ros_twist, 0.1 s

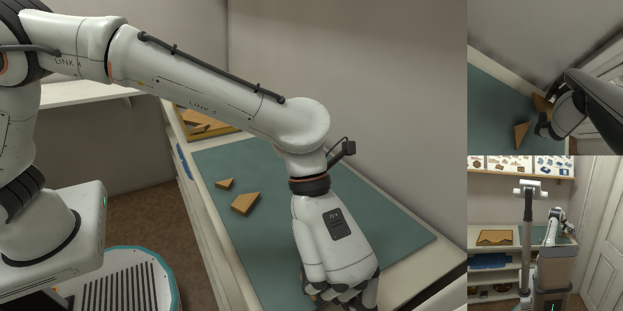R 628 -393 891, 1 0 -100, -3 -100 0, 21, tips 24 37 155, 24 96 157, 9 62 96, -14 59 85, -30 58 77. Base. Camera 398 -493 1326, 31 73 -61, 92 -39 0

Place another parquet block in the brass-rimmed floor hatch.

twist: {linear: {x: 0.000, y: 0.002, z: 0.004}, angular: {x: 0.00, y: 0.00, z: 0.00}}
gripper: {position: 0.006}
thumb: {thumb_x: 0.001, thumb_y: 0.010, thumb_z: 0.001}
index: {index_x: 0.004, index_y: -0.010, index_z: -0.005}
middle: {middle_x: 0.000, middle_y: -0.001, middle_z: -0.012}
ring: {ring_x: 0.000, ring_y: 0.000, ring_z: 0.000}
little: {little_x: 0.000, little_y: 0.000, little_z: 0.000}
cmd_vel: {linear: {x: 0.000, y: 0.000}, angular: {z: 0.00}}
